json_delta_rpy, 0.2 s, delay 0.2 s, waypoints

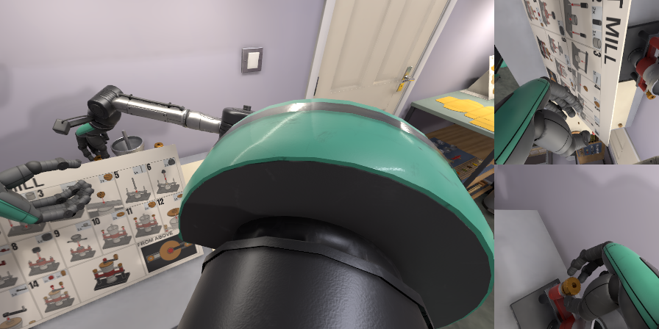R 599 -466 155, 3 0 -100, 98 -17 3, 28, tips 13 24 125, 27 68 125, 4 67 125, -10 42 62, -22 41 56. L 419 -286 283, -27 -95 -17, 1 -18 98, 30, tips 15 -24 124, 21 -69 126, 4 -69 125, -12 -70 122, -28 -72 109. Base. Head -73 38. Camera 44 -83 565, 20 -76 -62, -96 -29 4

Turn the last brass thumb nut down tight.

{"right": {"position": {"x": -0.2, "y": -0.5, "z": 0.8}, "grip": 0.03, "thumb": {"thumb_x": -2.1, "thumb_y": 16.1, "thumb_z": -2.1}, "index": {"index_x": 0.6, "index_y": -12.4, "index_z": -2.1}, "middle": {"middle_x": 6.8, "middle_y": -6.5, "middle_z": -2.0}, "ring": {"ring_x": 0.0, "ring_y": 0.0, "ring_z": 0.2}, "little": {"little_x": 0.7, "little_y": 0.1, "little_z": -0.9}}, "left": {"position": {"x": -0.4, "y": 0.9, "z": 0.3}, "rotation": {"roll": 0.2, "pitch": -0.2, "yaw": -0.2}, "thumb": {"thumb_x": -0.1, "thumb_y": 0.0, "thumb_z": -0.3}, "index": {"index_x": 0.0, "index_y": 0.8, "index_z": -0.5}, "middle": {"middle_x": 0.0, "middle_y": 0.1, "middle_z": 0.0}, "little": {"little_x": 0.1, "little_y": 0.1, "little_z": 0.0}}, "head": {"pan": 0.9, "tilt": 0.2}}
